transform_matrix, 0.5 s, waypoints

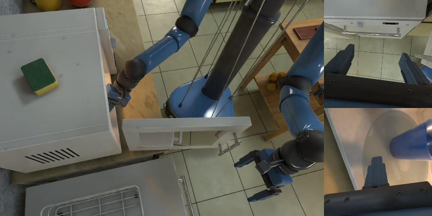R 701 -330 18, 69 -23 -68, 45 -61 66, 0. L 667 222 133, 42 -17 -89, -75 -62 -24, 94. Camera 874 -11 755, -39 -17 -90, -53 85 7
right matrix: 0.568 0.447 0.691 0.701 0.761 -0.606 -0.234 -0.330 0.314 0.658 -0.684 0.018; gripper: 0.000
left matrix: 0.511 -0.747 0.425 0.667 -0.767 -0.619 -0.166 0.222 0.387 -0.241 -0.890 0.133; gripper: 0.094

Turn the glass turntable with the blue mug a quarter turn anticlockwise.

right matrix: 0.614 0.451 0.648 0.651 0.748 -0.595 -0.294 -0.390 0.254 0.665 -0.702 0.012
left matrix: 0.511 -0.747 0.425 0.668 -0.768 -0.619 -0.165 0.221 0.386 -0.241 -0.890 0.132
